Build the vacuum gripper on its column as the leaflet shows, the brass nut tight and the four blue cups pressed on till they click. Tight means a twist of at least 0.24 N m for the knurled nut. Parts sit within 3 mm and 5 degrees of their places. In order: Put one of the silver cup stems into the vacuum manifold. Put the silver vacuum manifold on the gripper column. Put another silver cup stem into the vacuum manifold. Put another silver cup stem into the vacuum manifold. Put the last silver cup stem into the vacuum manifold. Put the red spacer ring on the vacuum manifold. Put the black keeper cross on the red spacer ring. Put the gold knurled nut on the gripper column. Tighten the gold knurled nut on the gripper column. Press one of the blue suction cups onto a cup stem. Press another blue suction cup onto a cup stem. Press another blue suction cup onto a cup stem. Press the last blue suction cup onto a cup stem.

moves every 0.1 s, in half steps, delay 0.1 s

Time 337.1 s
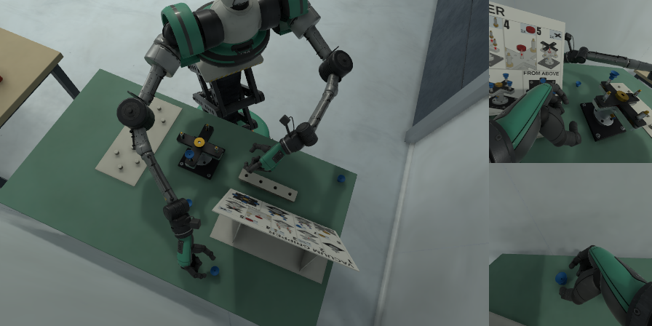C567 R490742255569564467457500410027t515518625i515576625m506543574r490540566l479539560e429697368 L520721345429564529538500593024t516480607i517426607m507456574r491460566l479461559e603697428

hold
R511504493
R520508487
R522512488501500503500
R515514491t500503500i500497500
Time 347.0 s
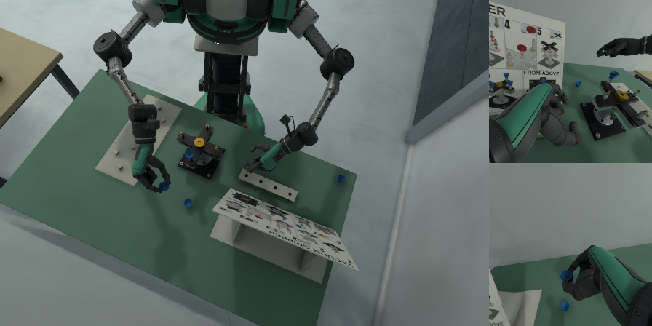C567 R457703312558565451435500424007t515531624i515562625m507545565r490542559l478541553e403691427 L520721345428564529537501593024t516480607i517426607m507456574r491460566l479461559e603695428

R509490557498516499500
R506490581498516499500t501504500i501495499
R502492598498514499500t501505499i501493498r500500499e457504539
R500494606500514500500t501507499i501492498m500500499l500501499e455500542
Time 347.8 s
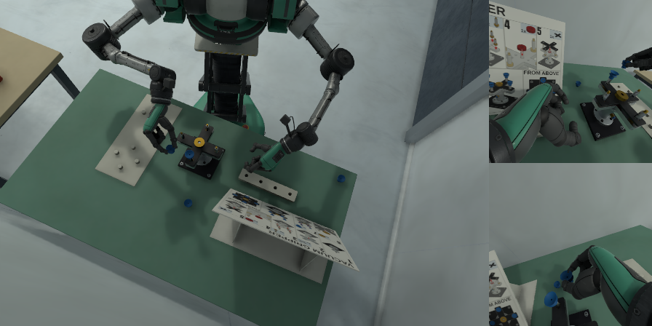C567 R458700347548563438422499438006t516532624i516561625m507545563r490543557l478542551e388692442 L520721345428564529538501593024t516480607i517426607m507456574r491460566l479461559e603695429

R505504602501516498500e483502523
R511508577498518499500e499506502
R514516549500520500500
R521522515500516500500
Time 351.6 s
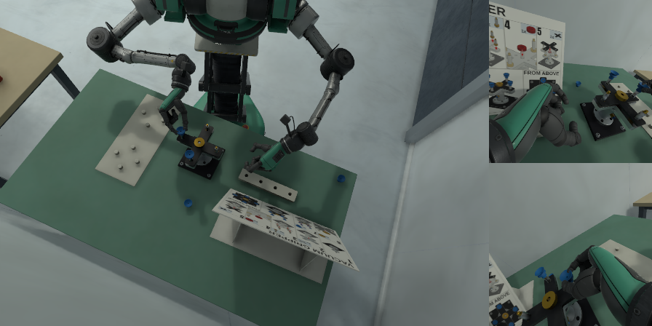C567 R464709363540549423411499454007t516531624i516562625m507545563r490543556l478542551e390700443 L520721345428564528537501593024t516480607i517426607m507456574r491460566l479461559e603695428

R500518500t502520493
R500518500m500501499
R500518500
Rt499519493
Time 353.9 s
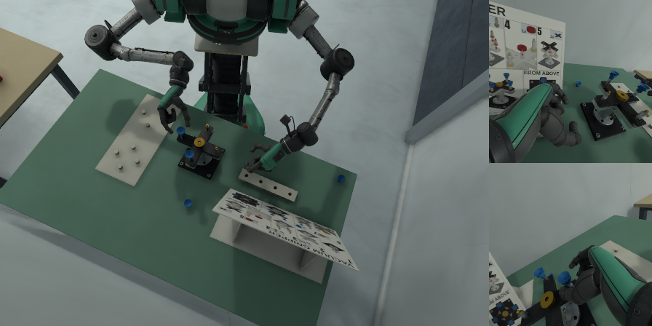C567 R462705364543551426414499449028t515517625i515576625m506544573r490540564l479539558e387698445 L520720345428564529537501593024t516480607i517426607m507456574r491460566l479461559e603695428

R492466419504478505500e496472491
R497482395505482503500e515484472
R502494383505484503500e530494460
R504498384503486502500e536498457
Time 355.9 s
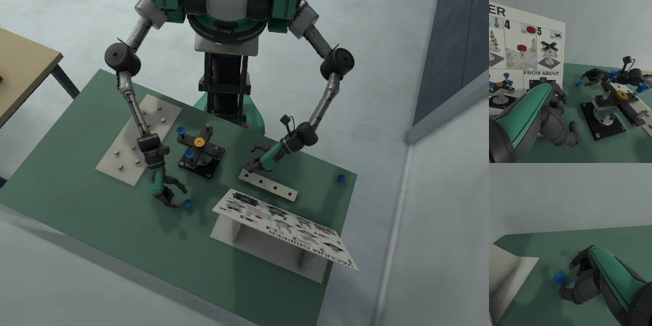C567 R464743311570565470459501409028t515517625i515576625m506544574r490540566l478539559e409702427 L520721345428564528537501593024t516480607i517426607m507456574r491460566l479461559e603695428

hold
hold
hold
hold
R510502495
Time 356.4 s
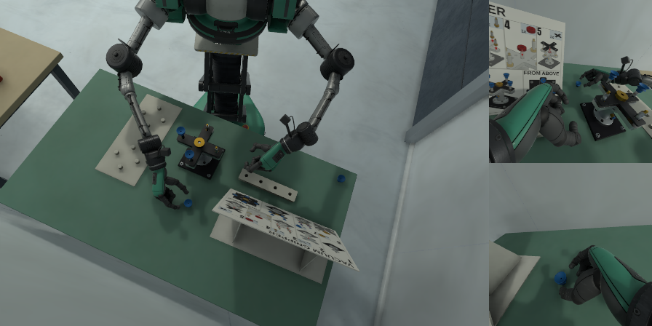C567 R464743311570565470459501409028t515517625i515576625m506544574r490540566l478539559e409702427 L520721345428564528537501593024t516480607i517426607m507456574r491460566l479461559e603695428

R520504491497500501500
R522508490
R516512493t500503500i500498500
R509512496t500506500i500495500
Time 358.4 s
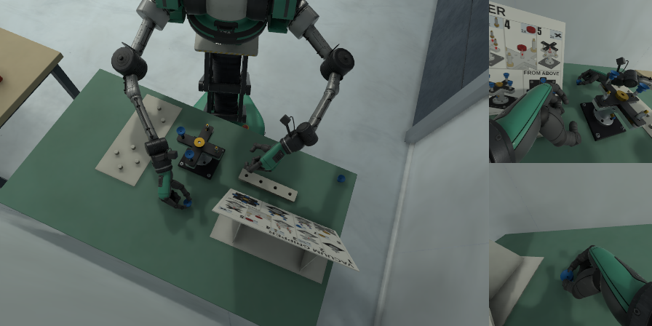C567 R469742309568565467456500410004t516534624i516563625m506544570r490540562l479540556e412702425 L520721345428564529537501593024t516480607i517426607m507456574r491460566l479461559e603695428

R505412510498516499500m500500497r500500497l500500498
R507400516498518499500
R509394520499516497500t501510497m500500497r500501497l500501498
R512394526499516497500e487468499
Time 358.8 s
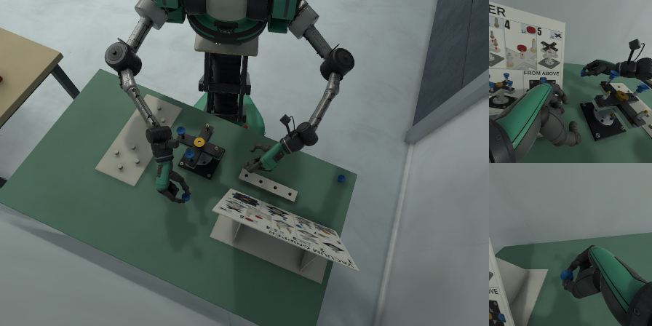C567 R469724311564564458446499416003t516535624i516562625m506544566r491540559l479540553e408698426 L520721345428564529537501593024t516480607i517426607m507456574r491460566l479461559e603695428

R519398538500518500500t501510497i501489497m500500497l500501498e487466499
R524410555500520500500m500501498r499501499e488472500
R534432573500522500500e490486501
R539450588498522499500e493494503
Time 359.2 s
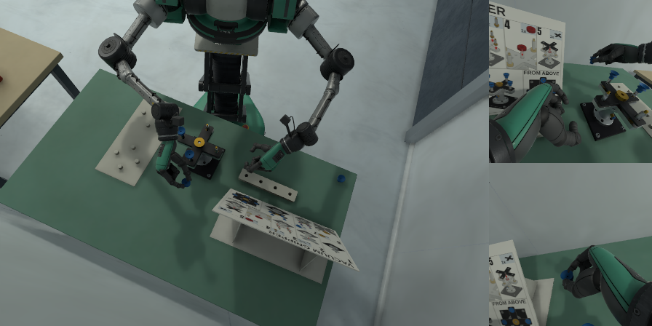C567 R473703320558563449435499424004t516535624i515563625m507545563r490542556l478541551e405692426 L520721345428564529538501593024t516480607i517426607m507456574r491460566l479461559e603695428

R543476598501520498500r500502499e496502502
R545490601501516498500e502506501
R548506601500514500500e509512496
R551512596500514500500e520512491
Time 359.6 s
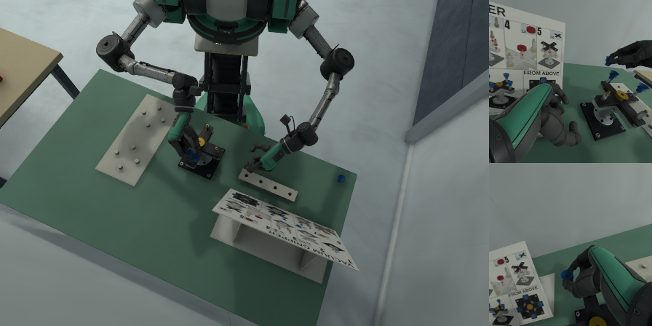C567 R481698340551562440425499434004t516535624i515563625m507545563r490543556l478541551e405694426 L520721345428564529538501593024t516480607i517426607m507456574r491460566l479461559e603695428

R549518576500516500500
R546522550501518498500
R538528519503514499500
R529528495502510501500
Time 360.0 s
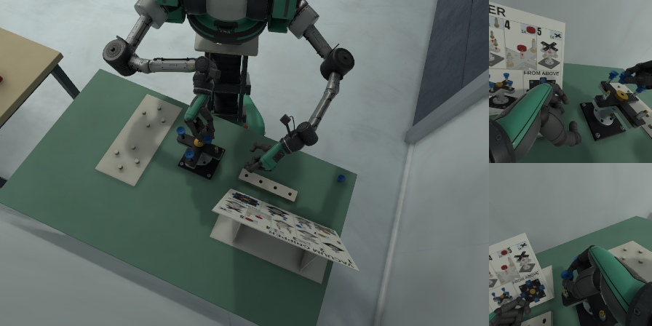C567 R490701353545561434417500444004t516535624i515563625m507545563r490543556l478541551e413696422 L520721345428564529537501593024t516480607i517426607m507456574r491460566l479461559e603695428

R516520489
hold
hold
hold
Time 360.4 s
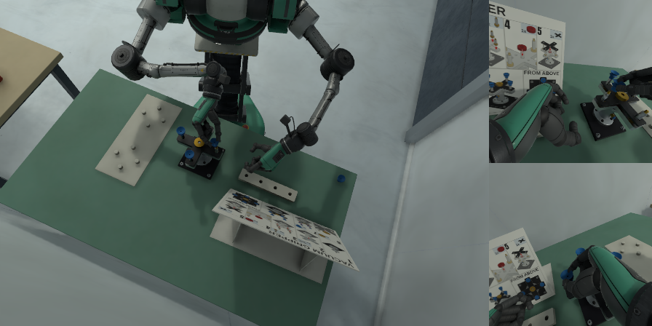C567 R493705351542561433416500446006t516534624i515563625m507545563r490543556l478541551e416697421 L520721345428564529537501593024t516480607i517426607m507456574r491460566l479461559e603695428

hold
hold
hold
R501500498
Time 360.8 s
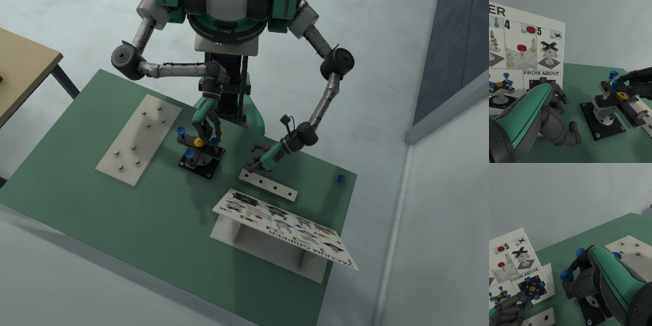C567 R493705352542561433416500446005t516534624i515563625m507545563r490543556l478541551e416697421 L520721345428564529537501593024t516480607i517426607m507456574r491460566l479461559e603695428

R504500498
R507502497
R508502495
R507504497
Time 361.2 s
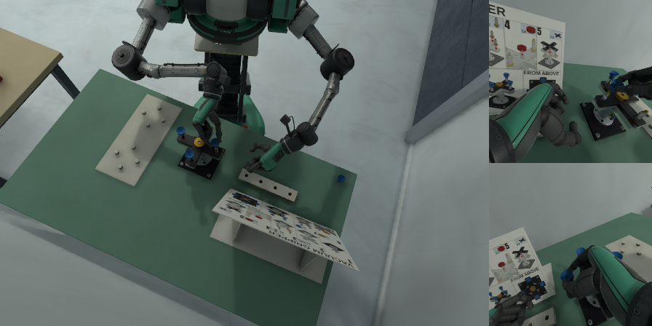C567 R494705351542561433416500446006t516533624i515563625m507545563r490543556l478541551e417698421 L520721345428564529537501593024t516480607i517426607m507456574r491460566l479461559e603695428

R504506498
R503510499
R500510500
R500510500
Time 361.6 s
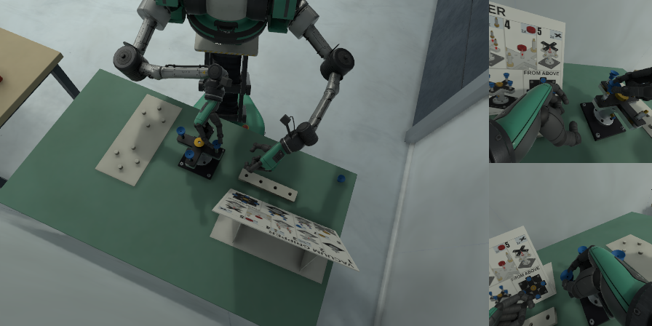C567 R495707350542561433416500446006t516533624i515563625m507545563r490543556l478541551e418698421 L520721345428564529537501593024t516480607i517426607m507456574r491460566l479461559e603695428

R500512500
R502508501
hold
hold
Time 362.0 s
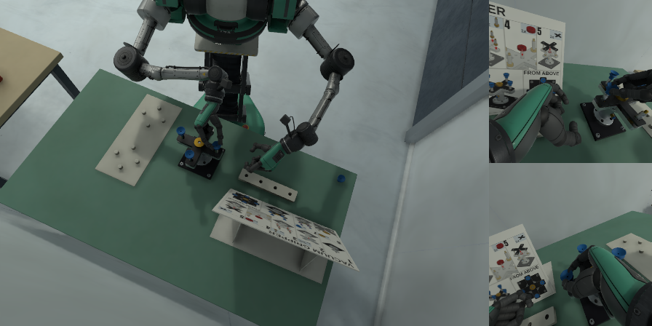C567 R495708350542561433416500446006t516533624i515563625m507545563r490543556l478541551e418699421 L520721345428564529537501593024t516480607i517426607m507456574r491460566l479461559e603695428

R500502500
Rt499512496
R500506500t500517494i503482494
R500512500t500520493i503480493
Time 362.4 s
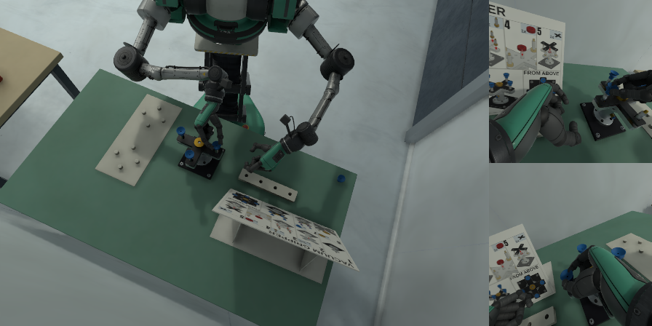C567 R495708350542561433416499446006t516533624i515564625m507545563r490543556l478541551e417699421 L520721345428564528537501593024t516480607i517426607m507456574r491460566l479461559e603695428

R500516500i504480492
R500520500
hold
R501518498t497520493
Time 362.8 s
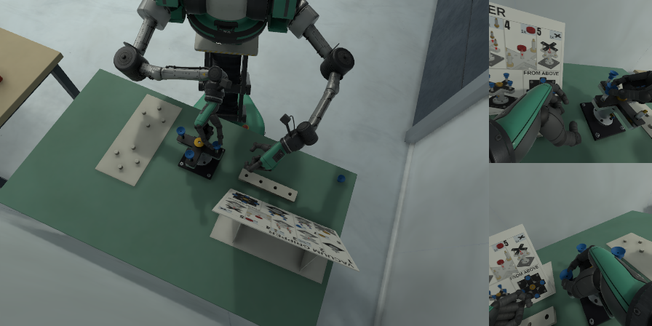C567 R494709351543560432416499446005t518534624i518563625m507545563r490543556l478541551e417700422 L520720345428564528537501593024t516480607i517426607m507456574r491460566l479461559e603695428

hold
hold
R501506498502500501500t497514495i500484495
R502510497t499505499i500495499
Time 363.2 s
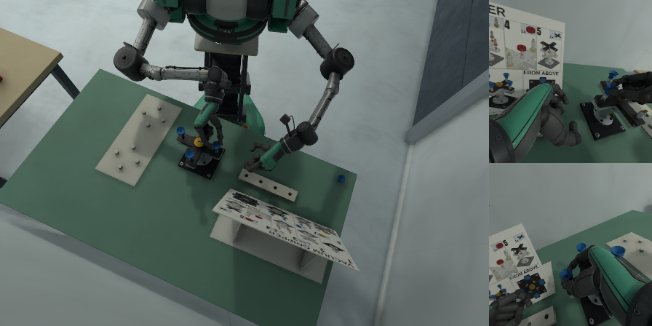C567 R494709351543560432416499446005t519534624i518563625m507545563r490543556l478541551e417700422 L520720345428564528537501593024t516480607i517426607m507456574r491460566l479461559e603695428

R502512497t500499500i501500500
R501512498504500500500t500499500i501501500
Rt499498500i500501500
R502510497t499498500i500502500
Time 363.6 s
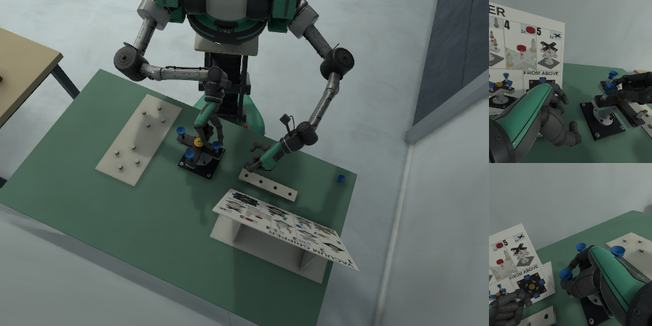C567 R494709351543561433416500446008t520532624i518565625m507545563r490543556l478541551e417700422 L520720345428564528537501593024t516480607i517426607m507456574r491460566l479461559e603695428

Rt498493500i499506500m500500502r500499501l500499501
Rt496485500i498512500m500499506r500499502l501498503
Rt495486500i497512500m500500506r500498506l500498505
Rt497492500i498505500m500500506r500499504
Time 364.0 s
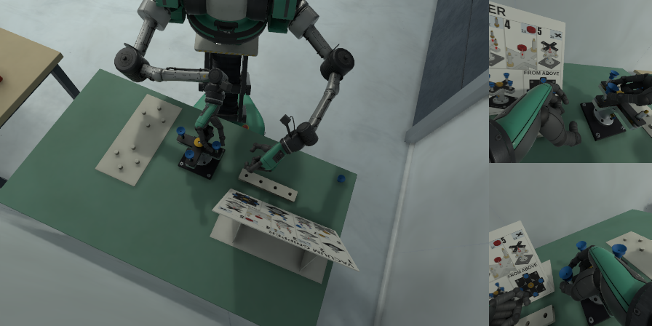C567 R495711350542562434416500446024t517521625i517576626m507544567r490542557l479540553e418701422 L520721345428564529537501593024t516480607i517426607m507456574r491460566l479461559e603695428

Rt499499500i499498500m500500505r500499507l500500502
Rt500501500m500499504r500499505l501500502 Lt500501502i499498504
Rm500499503r500499503 Lt501506510i498490512
Rr500500502l500500502 Lt503517516i498479516
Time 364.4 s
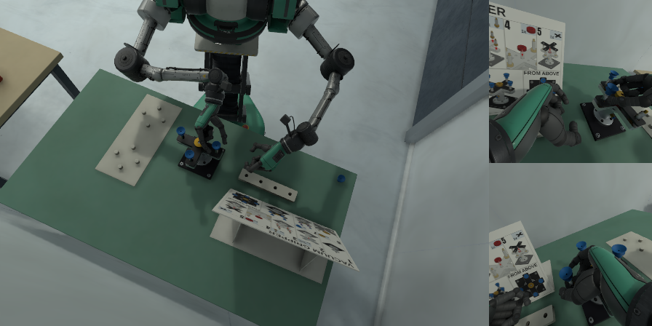C567 R495711350542562434416500446028t515517625i515576626m507544573r490540565l479539557e418700422 L520721345428564528537501593026t516481608i516424610m507456574r491460566l479461559e603695428

Rl500500502 Lt500526514i500474511
Lt499524506i501484504
Li501492500
Lt498506498i500497499
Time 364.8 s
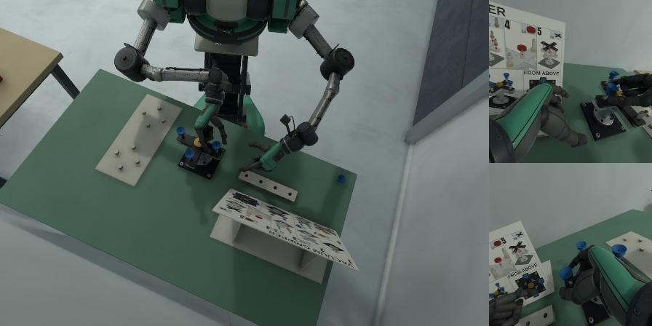C567 R495711350542562434416500446027t515517625i515576626m507543574r490540566l479539559e418700422 L520721345428564529537501593067t517508624i515397624m507456574r491460566l479461559e603695428

hold
Lt499501500
hold
hold
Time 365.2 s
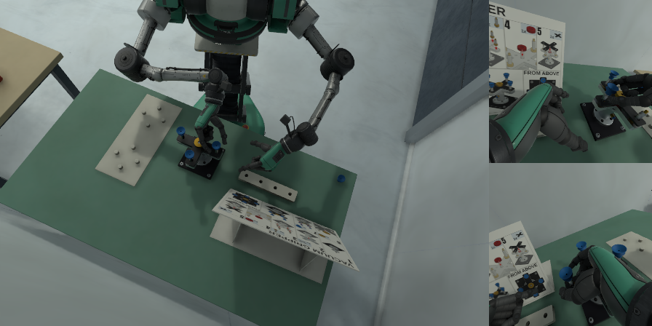C567 R495711350542562434416500446027t515517625i515576626m507543574r490540566l479539559e418700422 L520721345428564529537501593070t515512623i515399625m507456574r491460566l479461559e603695428

hold
R495480508500496500500 L524502496500490500500t500496501i500503500
R488460516500492500500 L549506493500480500500t500491501i500509500
R476440520500486500500 L577510489500472500500t500489501i500509500
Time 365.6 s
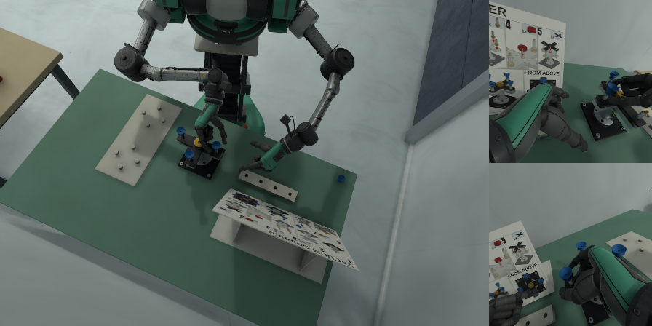C567 R494708351544562434417500445027t515517625i515576626m507543574r490540566l479539559e416699422 L523721344427564525533500594065t515510624i515403626m507456574r491460566l479461559e606694431

R462428519502482501500e447468517 L588512487501466498500t500487500i500506499
R441422511502482501500e434460527 L598514486501462498500t500488500i500507499
R422424503502480501500 L599514484501462498500t500488500i500510500
R407444505502474501500 L603514486500460500500t500488500i500511500
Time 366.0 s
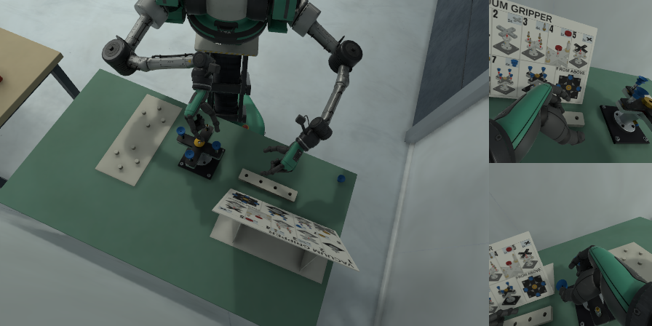C567 R485694354551562440424500435027t515517625i515576626m507543574r490540566l479539559e403693428 L542724341424564507509500600044t515494624i515413625m507456574r491460566l479461559e615692441

R398474512502468501500 L601516490500460500500t500497500i500502500
R403514527502470501500e401490610 L600514494501460498500t500493499i500506499m500500497r500500498l500500498
R413548538502474501500 L600514499501460498500t500499500i500503500m500500501r499500500l500500501
R426572543502478501500 L601514504499460497500t500497500m500500501l500500501
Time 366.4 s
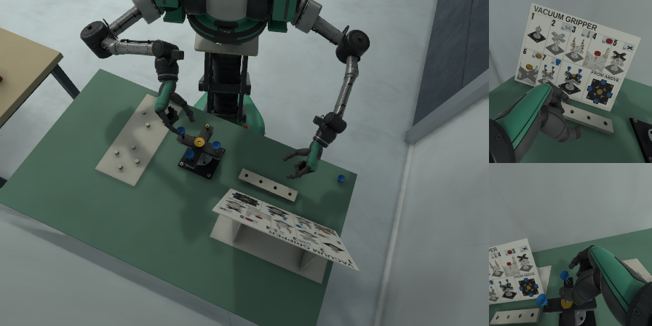C567 R465691358561564453438500421027t515517625i515576626m507543574r490540566l479539559e383690449 L563727338425565486481499598030t515485624i515422625m507456572r491460565l479461558e621688451

R436582545502480501500 L601516509501460498500t500498500i500503500l500500501
R443584547502480501500 L599514512500460500500t500493499i501508499m500500497r500499498l500500498
R445584546502480501500 L597516518500460500500t500499500i500502500m499500500r501500500l501500500
R450576539502482501500 L598514524501460498500i500497500m500500501l500500501
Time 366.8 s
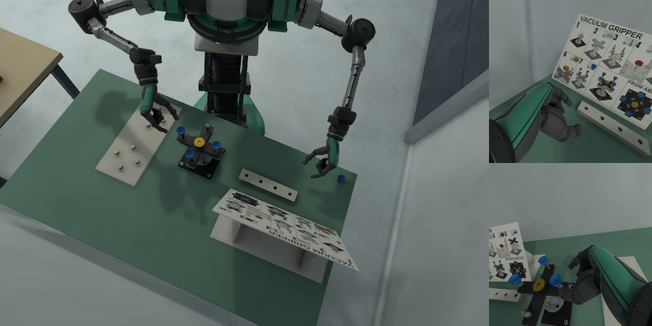C567 R452708368567565463451501413027t515517625i515576626m507543574r490540566l479539559e373685472 L584730339433565465453500588023t515480624i516428625m507456573r490460565l479461559e625684460

R457566535500484500500 L601514528501462498500m500500502r500500501l500500501
R467552526500488500500 L602516529500464500500
R477538518502490501500 L604520530500464500500
R489520510 L591522524501462498500
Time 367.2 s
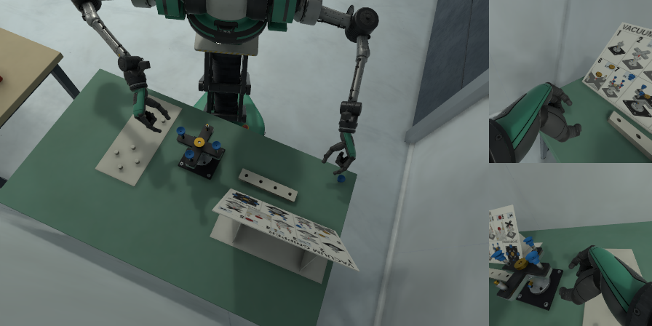C567 R444721375570565470460501408027t515517625i515576626m507543574r490540566l479539559e372679481 L605734344444565448432500573027t515482624i515424625m506456574r490460566l479461560e627681469

R495506504 L573522515501462498500
L543520503500464500500
L519516496500468500500
L498518485500474500500
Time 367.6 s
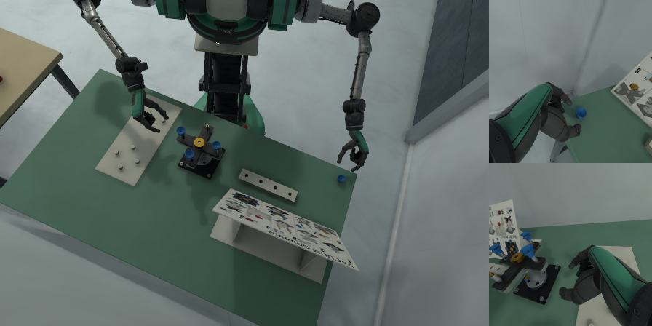C567 R443723376570565471461501408027t515517625i515576626m507543574r490540566l479539559e371678482 L619738346460566436415500553027t515482624i515424625m506456574r490460566l479461560e627681469

R500500500 L488520478501482498500
L489516484501490498500
hold
hold
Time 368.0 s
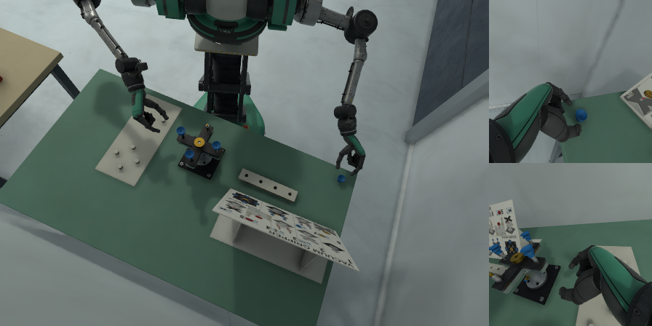C567 R443723376570565471461501408027t515517625i515576626m507543574r490541566l479539559e371678482 L618741342467566433410500544027t515482624i515424625m506456574r490460566l479461560e626684465

hold
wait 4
L500500500
L500502500
hold
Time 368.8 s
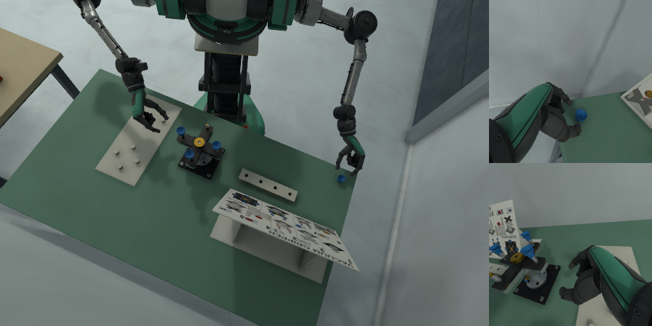C567 R443723376570565471461501408027t515517625i515576626m507543574r490540566l479539559e371678482 L618741342467566433410500544027t515482624i515424625m506456574r490460566l479461560e626684465

L500500500
hold
L499500497
L496502488
L490506478499500502500e493510477
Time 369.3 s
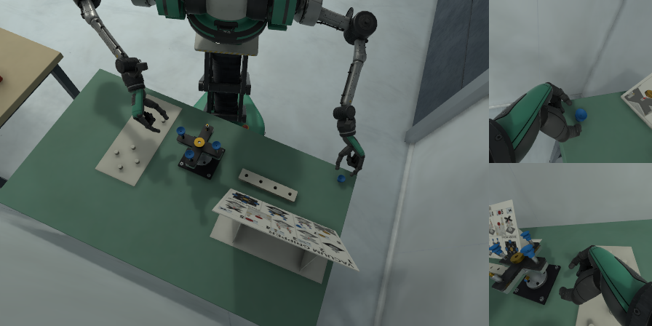C567 R443723376570565471461501408027t515517625i515576626m507543574r490540566l479539559e371678482 L617742341467566433410500544027t515482624i515424625m506456574r490460566l479461560e626685464

L490512475e493508474
L489514479t500497500i500502500
L494514487t500495500i500504500
R500498500 L497512493t500495500i500504500
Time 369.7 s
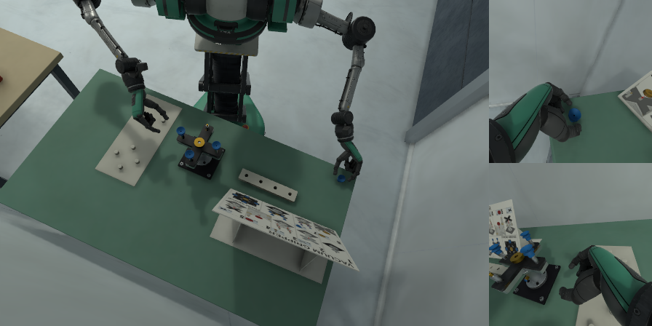C567 R443723376570565471461501408027t515517625i515576626m507543574r490540566l479539559e371679482 L616745337467566432410500544024t515480624i515425625m506456574r490460566l479461560e625687460

L498508496t500496500i500504500
Lt500496500i500504500
Li500504500
Lt500496500i500504500
